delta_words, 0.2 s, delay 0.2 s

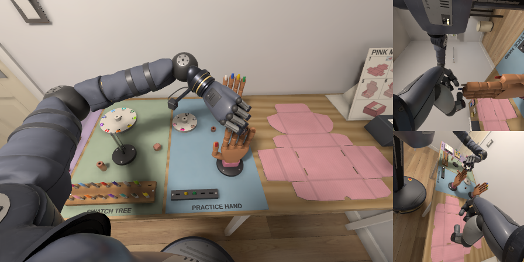R 514 274 159, 0 100 0, -92 0 40, 14, tips 17 26 106, 17 67 108, 7 44 74, -10 40 66, -21 39 59. L 127 328 293, 79 61 -4, -13 23 96, 7, tips 17 -30 107, 18 -61 108, 7 -43 73, -9 -40 65, -22 -39 58. Base. Head 19 50. Camera 551, 0 77 64, 100 0 0

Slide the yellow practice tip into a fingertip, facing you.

Rt500500500i500500500m500500499l500500500 L left 1 up 2t500499500i500498500m499500502r500500501l501500502 B500500500 E500500
